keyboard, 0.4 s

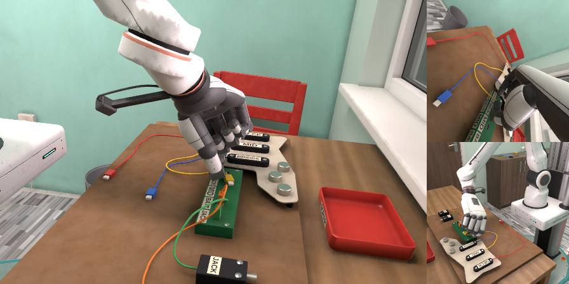R 35 302 568, 41 91 -3, 9 0 100, 4, tips 24 48 154, 25 86 157, 9 61 105, -14 57 94, -31 56 84. Base. Camera 1106, 2 40 92, 100 -6 0

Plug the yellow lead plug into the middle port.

> a5 r24 w1
